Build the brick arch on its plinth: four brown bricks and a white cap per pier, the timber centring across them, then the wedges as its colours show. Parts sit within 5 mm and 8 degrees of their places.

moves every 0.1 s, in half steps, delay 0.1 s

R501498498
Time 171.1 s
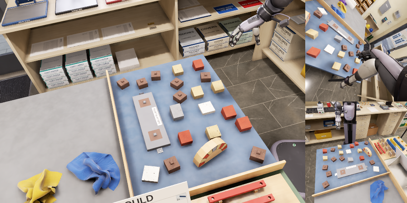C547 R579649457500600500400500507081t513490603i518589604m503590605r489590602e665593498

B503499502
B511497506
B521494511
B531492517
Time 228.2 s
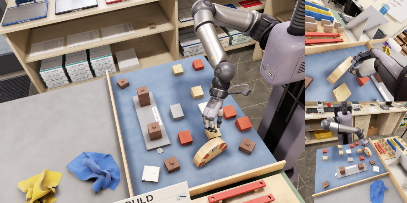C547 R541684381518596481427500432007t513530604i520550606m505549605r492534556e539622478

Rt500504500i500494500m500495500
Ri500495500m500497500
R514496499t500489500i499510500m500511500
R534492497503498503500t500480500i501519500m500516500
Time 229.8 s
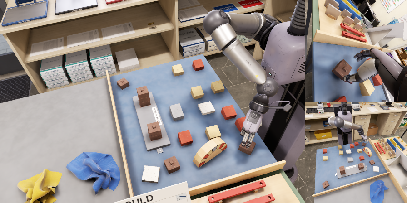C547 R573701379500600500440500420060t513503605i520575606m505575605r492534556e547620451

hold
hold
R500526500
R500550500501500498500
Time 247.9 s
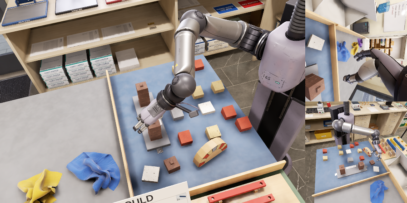C547 R483662368466587537426500432060t513503605i520575606m505576605r491534555e526615442

B501500512
hold
hold
hold
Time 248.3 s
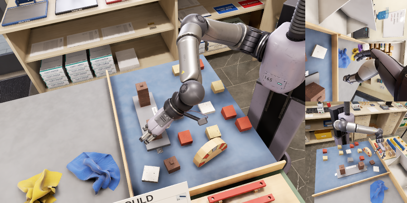C547 R485662364465587535429500430060t513503605i520575606m505576605r491534555e526615440

hold
hold
R510510500497490497500t500502500m500499500
R514524501494478492500t500507500i499498500m500497500r500500499
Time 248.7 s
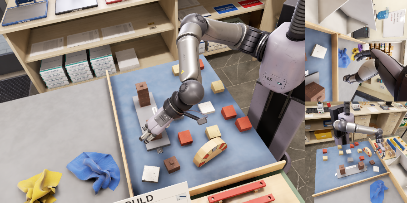C547 R485662364465587535430500429059t513504605i520575606m505576605r491534555e525616440

R520536504489458486500t499500500i499500500m500499500r500500501
R523542503486442479500t500498500m500501500
R525544505484430472500
R523546503487424469500m500501500e466558573
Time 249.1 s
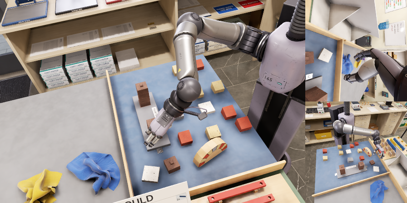C547 R488668364466592521449501414058t513505605i519575606m505575605r491534556e520620451

R520548504488422467500e469568557
R519550502492422465500e474572535
R516548500497422466500e480570509
R514548499499422466500e486570486
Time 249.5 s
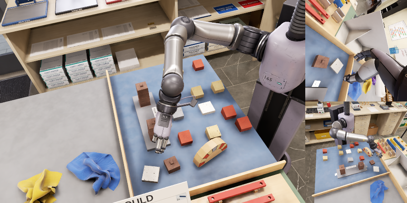C547 R492678364483598502498502400059t513504605i519575606m505575605r491534556e516631458

R515550497502428468500
R518556497503436474500
R525570497501458483500
R528584497502478491500
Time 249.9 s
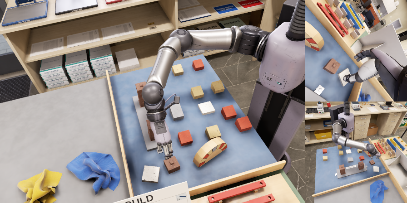C547 R495687363498600500533501405059t513504605i519575606m505575605r491534556e515641452

R526580500
R518564500
R510540500
R506522499
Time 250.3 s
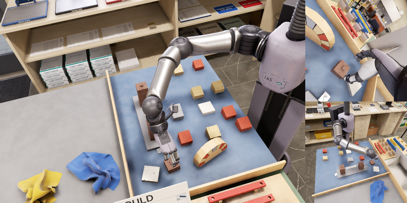C547 R498700363500600501538500408059t513504605i519575606m505575605r491534556e514646451

hold
hold
R503500500
hold
hold
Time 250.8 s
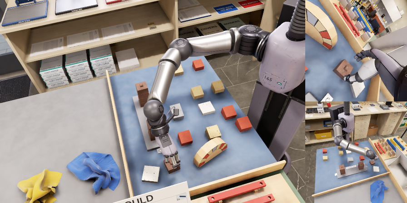C547 R499702363500600501538501408059t513504605i519575606m505575605r491534556e514646451

hold
R503522500
R503546500497500500500
R503562500e501536498
R503558500t500504500i500498500m500496500
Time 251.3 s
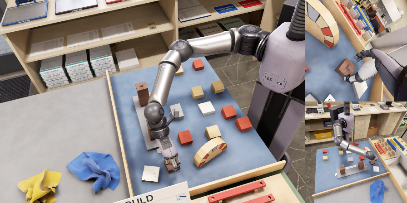C547 R499708363500600500538500408059t513504605i519575606m505575605r491534556e514649451

R503542500t500511500i500490500m500488500
R503526500t500511500m500488500
Rt500511500i500490500m500488500
Rt500502499i500500499m500498499
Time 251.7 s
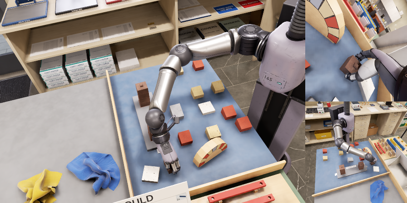C547 R499713363500600499538499408044t513510605i520567606m505566606r491534556e515652450

Rt501511498i500497499m500495498r500500498
Rt501520497i500493499m500491497
Rt501522496i499491499m499489497r500500497
Rt501523496i499490499m499487497
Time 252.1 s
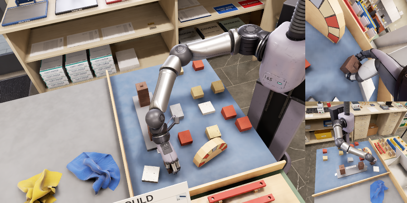C547 R499714363500600499538499408043t513512604i519567605m505567605r491534552e515652450

Ri499489499r500500498
Rr500500498
Rr500500498
hold
Rr500500498
hold
R502492501
R502472501r500501498
R499444504500512500500
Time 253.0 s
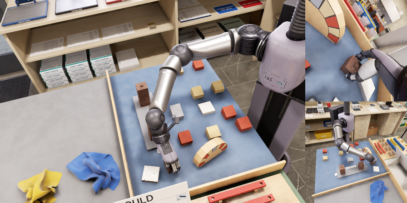C547 R499713363500600499538499408043t513511604i519567605m505567605r491534549e515652450

R497416510500532500500
R495406519500552500500
R491408526500570500500r500501499e501432562
R488418534500578500500e505436563
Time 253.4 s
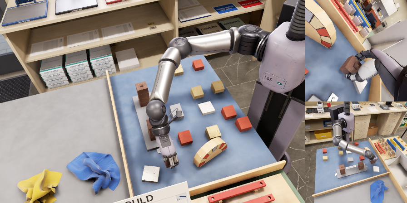C547 R498700365500600500519500402043t513511604i519567605m505566605r491535548e514642458

R484426541500584500500
R481432549498586499500
R479440555498586499500
R475448562498586499500e514468550
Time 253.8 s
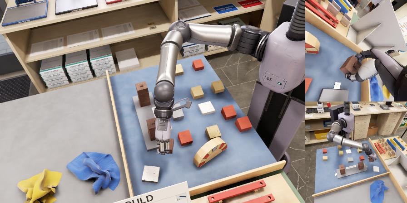C547 R494687374500600500465500406043t513511604i519567605m505566605r491536547e516631468

R471456567500586500500
R469464570500586500500
R467470572500586500500
R469480570500584500500
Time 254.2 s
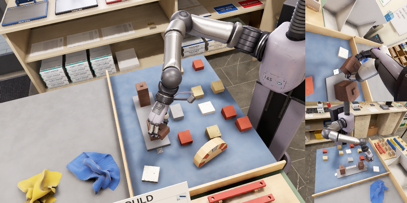C547 R489681384500600500428500430043t513511604i519567605m505566605r491536547e518628475

R471486567500578500500
R476496558500564500500
R481506546500544500500
R488512531500526500500
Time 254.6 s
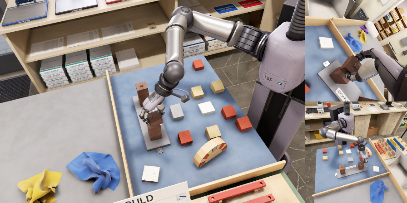C547 R484680395500600499406500467043t513511604i519567605m505566605r491536547e519627478

R493514518
R499510507
hold
hold
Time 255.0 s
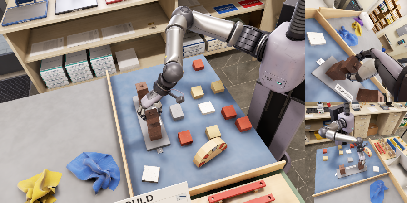C547 R482682398500600499403500475043t513511604i519567605m505566605r491536547e519627479

hold
R503510500502500501500
R504522498e495512496
R504528498
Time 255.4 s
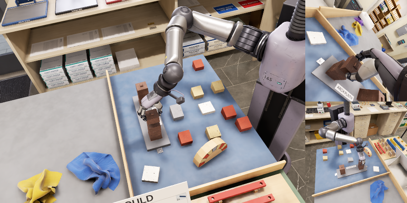C547 R483684398500600500403500475043t513511604i519567605m505566605r491536547e519628478

R503524497
R501520498
R503514500
R503508500
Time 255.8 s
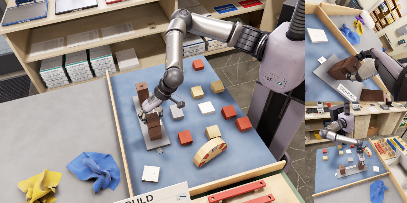C547 R482688398500600500403500475043t513511604i519567605m505566605r491536547e518630478

R503504500
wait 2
Rt501512499i500495500m500494499
R503498500t500499500i500499500m500499500
Rt500499500i500501500m500501500
R503492500t500498500i500503500m500503500
R503474500t500497500i500504500m500504500
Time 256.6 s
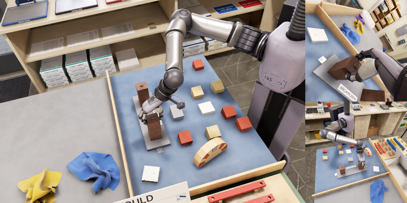C547 R483688398500600500403500475047t513509605i519568606m505568605r491536547e518630478

R506454502t500493500i500507500m500507500r500499502
R529442516500494500500t500495500r500498505
R556444530500484500500r500498505
R569460538500460500500r500499505
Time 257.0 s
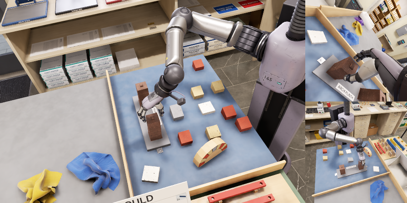C547 R485681399500600500404500473059t513504605i520575606m505575605r491534550e520628482

R571482540500438500500r500500504
R563498536500422500500r500500503
R559506532500416500500t500495500i500505500m500505500
R556508530500414500500t500494500i500506500m500506500
